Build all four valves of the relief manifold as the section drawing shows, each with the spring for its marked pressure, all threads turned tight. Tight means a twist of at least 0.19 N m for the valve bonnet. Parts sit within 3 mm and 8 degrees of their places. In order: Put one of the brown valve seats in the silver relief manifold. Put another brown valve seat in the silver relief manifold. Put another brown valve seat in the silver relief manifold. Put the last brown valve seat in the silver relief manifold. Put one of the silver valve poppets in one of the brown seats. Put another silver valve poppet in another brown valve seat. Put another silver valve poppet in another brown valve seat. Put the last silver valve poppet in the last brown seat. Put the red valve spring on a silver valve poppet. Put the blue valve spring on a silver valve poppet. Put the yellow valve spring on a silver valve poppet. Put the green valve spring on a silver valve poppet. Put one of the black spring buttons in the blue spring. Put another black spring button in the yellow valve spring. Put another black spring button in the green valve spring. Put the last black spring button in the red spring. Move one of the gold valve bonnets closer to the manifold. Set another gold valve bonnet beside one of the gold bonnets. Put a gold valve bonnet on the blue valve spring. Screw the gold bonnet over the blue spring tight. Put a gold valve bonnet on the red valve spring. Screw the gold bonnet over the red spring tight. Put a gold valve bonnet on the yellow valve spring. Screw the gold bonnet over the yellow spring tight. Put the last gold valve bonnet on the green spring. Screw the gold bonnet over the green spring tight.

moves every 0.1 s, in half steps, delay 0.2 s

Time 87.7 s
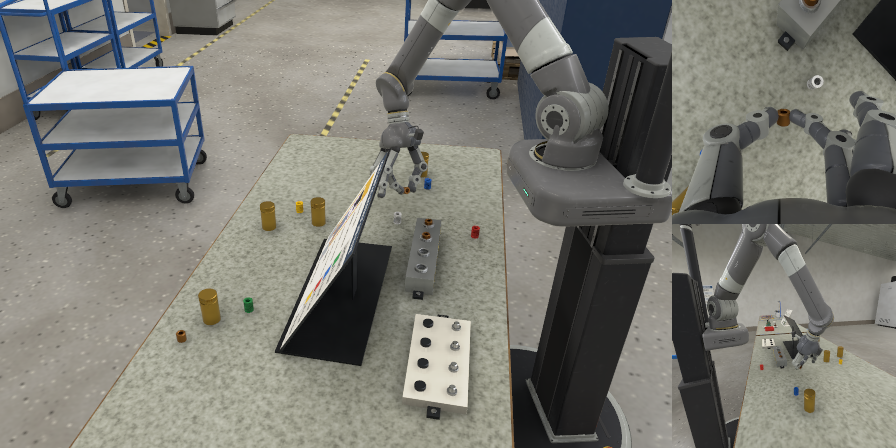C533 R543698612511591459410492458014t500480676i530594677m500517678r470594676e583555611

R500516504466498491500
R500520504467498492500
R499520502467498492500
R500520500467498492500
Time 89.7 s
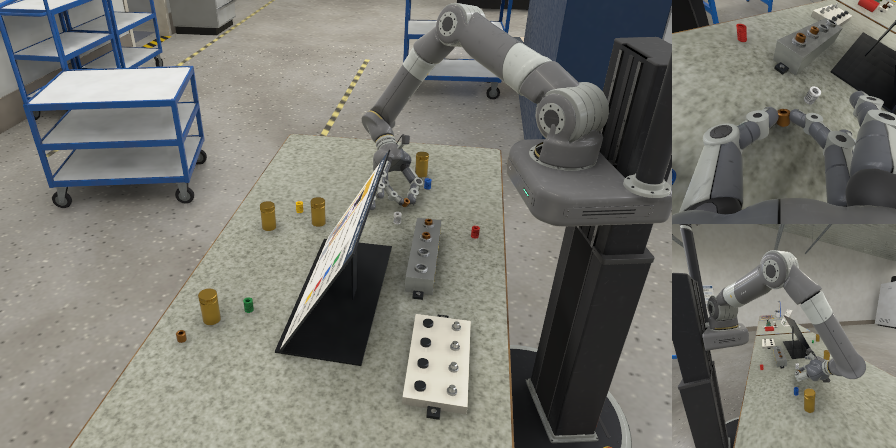C533 R543708612523549416409479463014t500480676i530594677m500517678r470594676e576596636

hold
hold
hold
Rt500504499m500494498
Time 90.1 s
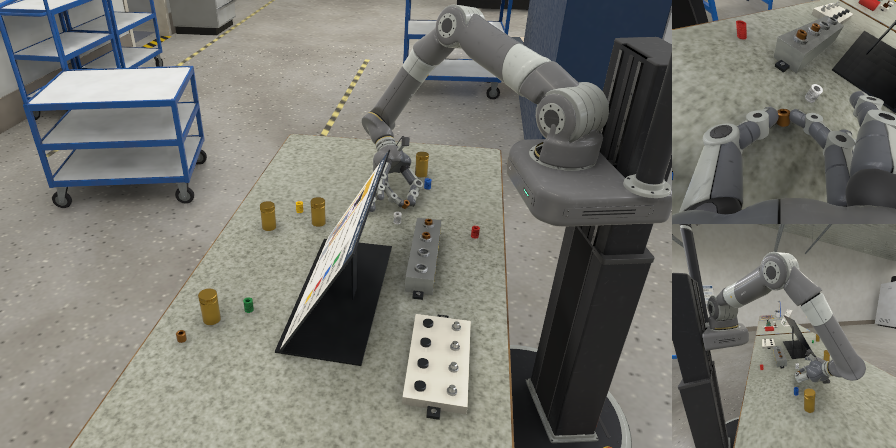C533 R543709612523549416409479463014t500480676i530594677m500517678r470594676e576596637

Rt500499500m500499500
Rt500498500m500501500
Rt500497500m500503500
Rt500497500m500504500
Rt500493500i500509496m500508500r500509496
Ri500519490r500519490
Ri500523486r500518490
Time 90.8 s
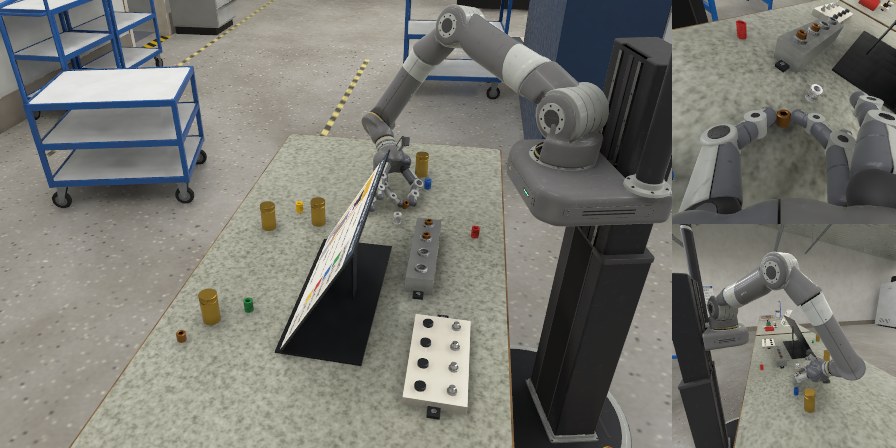C533 R543709612523549416409479463021t500477676i530594676m500521678r470594676e576596637

Ri500520486r500516490
Rr500513490
R500494500i500508493r500511492
R500480500r500508494
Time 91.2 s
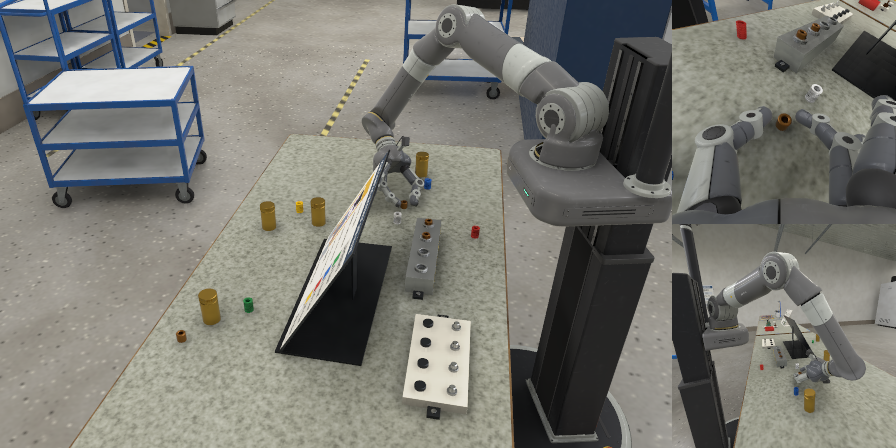C533 R543709612523549416409479463032t500471676i530618663m500526678r470615665e576596637

R501468498504500500500i500503497
R503464499511500502500r500501499
R504468500519500504500
R508472502528500507500
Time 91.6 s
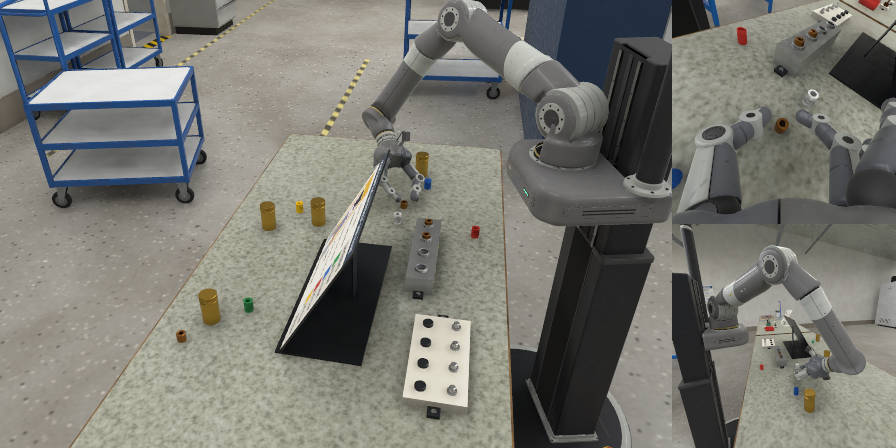C533 R543704612523551417409480463032t500471676i530624657m500527678r470624657e577592636

R512474503534500509500r500502498
R512476503535500507500
R512476503535500507500
R511476502534498509500r500503497
